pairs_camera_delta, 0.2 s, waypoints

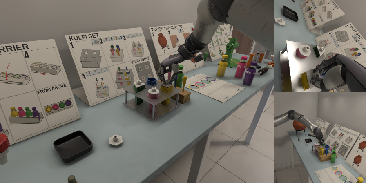R 117 -42 708, -5 89 45, -97 -15 19, 9, tips 12 25 104, 20 46 106, 5 49 105, -9 36 47. Base. Camera 399, 2 -89 -46

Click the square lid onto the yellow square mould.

position x=+1 y=+6 z=+3 grip=-9 thumb thumb_x=+1 thumb_y=+11 thumb_z=-4 index index_x=-1 index_y=-6 index_z=-2 middle middle_x=+0 middle_y=-5 middle_z=-2 ring ring_x=+0 ring_y=+0 ring_z=+0
